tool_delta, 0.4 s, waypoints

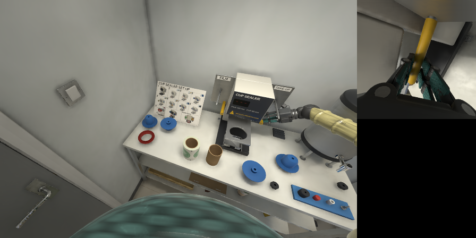R 570 635 624, -80 53 29, 49 85 -19, 21. Base. Camera 841, 0 72 70, 100 0 0

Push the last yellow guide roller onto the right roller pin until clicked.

R499500501500500501513 B500500500
